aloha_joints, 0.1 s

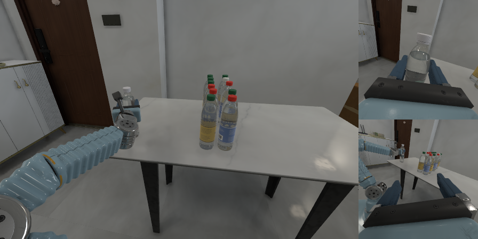R joints -48 -31 -23 125 52 53 76, 289 -67 220, 16 98 -7, 92 -12 38, 94. L joints 2 -40 -39 121 32 -37 111, 197 716 168, 37 93 4, 93 -37 0, 55. Torso joints 240. Camera 22 77 422, 50 73 -46, 83 -56 0
[0.041, -0.690, -0.681, 2.120, 0.551, -0.640, 1.929, 0.59, -0.835, -0.546, -0.408, 2.174, 0.909, 0.918, 1.335, 1.00, 0.240]

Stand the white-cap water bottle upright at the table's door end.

[0.017, -0.697, -0.708, 2.134, 0.517, -0.658, 1.945, 0.46, -0.835, -0.546, -0.408, 2.174, 0.909, 0.917, 1.335, 1.00, 0.240]
